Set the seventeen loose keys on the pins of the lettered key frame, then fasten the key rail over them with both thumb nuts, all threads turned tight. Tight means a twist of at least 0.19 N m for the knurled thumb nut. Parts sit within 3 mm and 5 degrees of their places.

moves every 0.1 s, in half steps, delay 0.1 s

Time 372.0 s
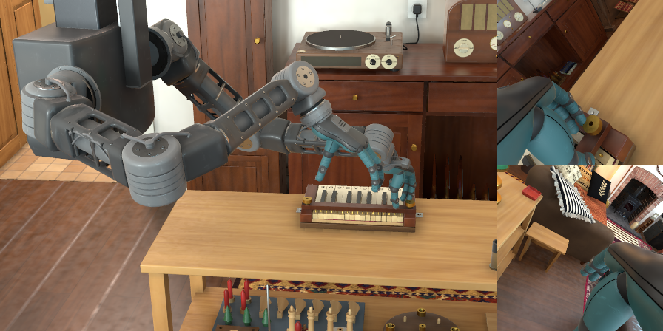C523 R542671627500600501594500466096t515488623i521606624m504606625r487607622e454639570 L589738739501600501438501421035t514477624i523424626m507429625r490460566e491692760

L527500468i501509499
L523502467i500510499m500502500
L523500467i499508499m500506499
L527500478i499502500m500510498
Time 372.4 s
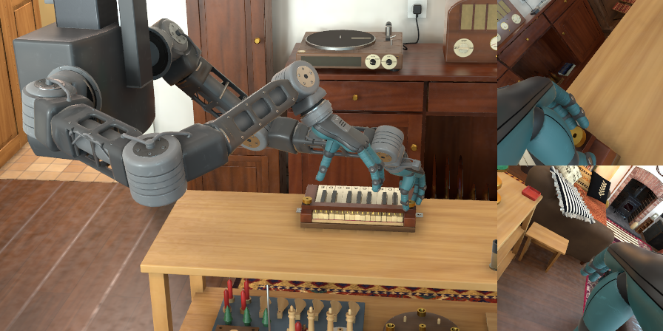C523 R542671627500600501594500466096t515488623i521606624m504606625r487607622e454639570 L595738734500600500438500422035t515477624i524432625m506422627r490460566e495689754

L531502515i500498500m500511497
L528500551i500496500m500505499
L507498560m500499500
L480500542
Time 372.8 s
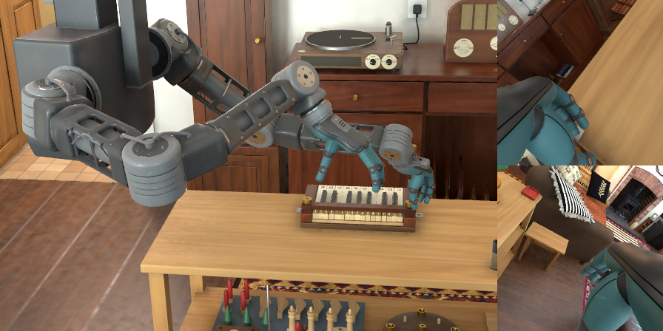C523 R542670627500600501594500466096t515488623i521606624m504606625r487607622e454639570 L600738740500600500438500422031t515477624i524430625m506432625r490460566e499686754

L464504527m500498501
L454506523t495499500
L444506501t491498499
L444506477t492494499e471522517
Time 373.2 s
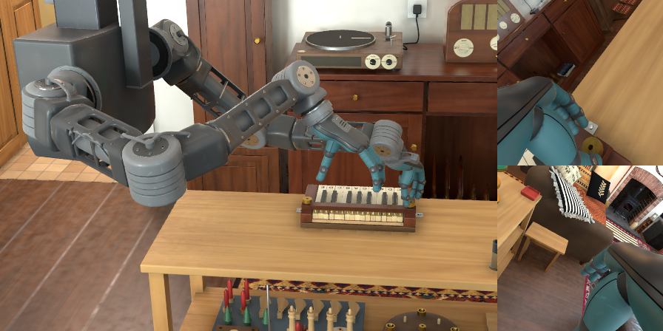C523 R542670626500600501594500466096t515488623i521606624m504606625r487607622e454639570 L594738743501600499438500422035t518480625i524430625m506430626r490460566e494689759

L474500460t498497500
L506500469t501500500
L526498474
L531498471i501505500
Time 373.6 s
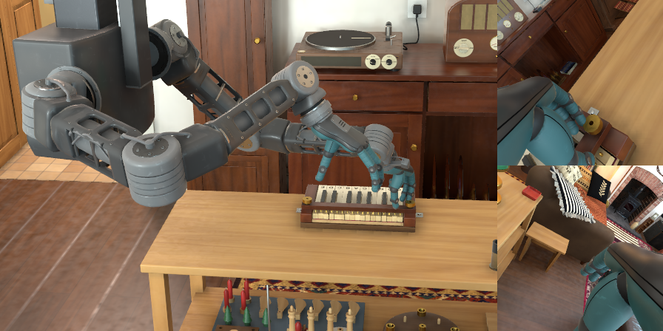C523 R542671627500600501594500466096t515488623i521606624m504606625r487607622e454639570 L589739739500600501438501421034t514476624i522425626m506430626r490460566e491692760

L530498467i501508499
L525500467i501510499
L526500466i500508499m501505498
L527500478i500502500m501509497
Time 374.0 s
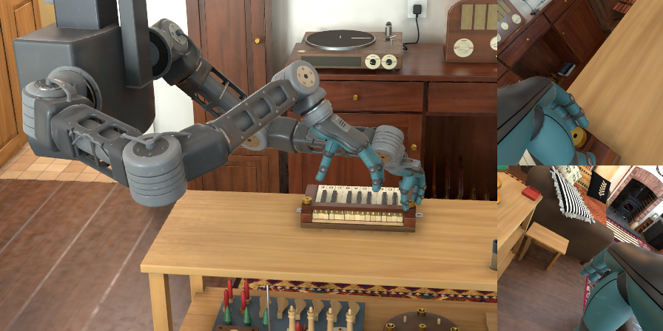C523 R542671627500600501594500466096t515488623i521606624m504606625r487607622e454639570 L596738733500600500438500422034t514477624i524432625m506423627r490460566e497688753

L529500514i500498500m500510497
L527500553m500504499
L507500558m500499500
L481500540m500498501
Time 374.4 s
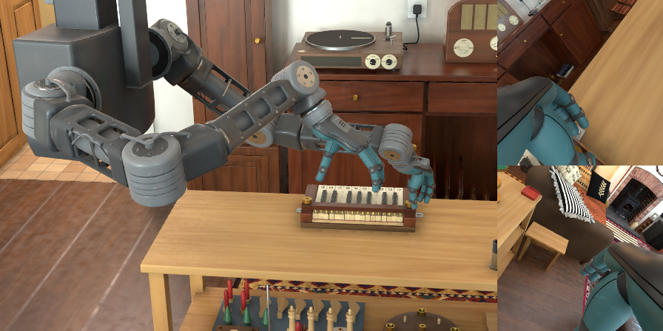C523 R542670627500600501594500466096t515488623i521606624m504606625r487607622e454639570 L600738739500600500438500422030t514477624i524431625m506432624r490460566e499686752

L464504527
L454506523
L442506501t492498500
L443508474501500502500t492496500
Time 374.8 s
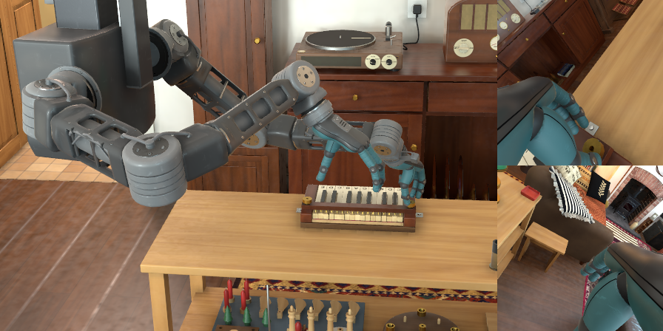C523 R542670626500600501594500466096t515488623i521606624m504606625r487607622e454639570 L594738743501600499438500422034t518480624i524430625m506430625r490460566e494689760

L474504460t497498500
L509500467t501500500
L526498474
L531498469i501505500
